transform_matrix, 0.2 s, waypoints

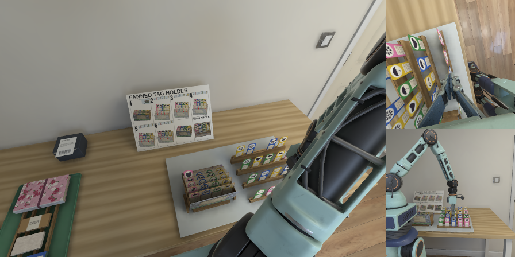R 258 -346 113, 0 0 -100, -100 0 0, 0. Base. Head -15 45. Camera -1 113 783, 68 -18 -71, -26 -97 0
matrix: -0.002 -1.000 0.001 0.258 -1.000 0.002 -0.004 -0.346 0.004 -0.001 -1.000 0.113; gripper: 0.000
base: 0.000 0.000 0.000
head: -0.263 0.787

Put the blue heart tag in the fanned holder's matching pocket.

matrix: -0.001 -1.000 0.001 0.258 -1.000 0.001 -0.004 -0.345 0.004 -0.001 -1.000 0.156
head: -0.261 0.786
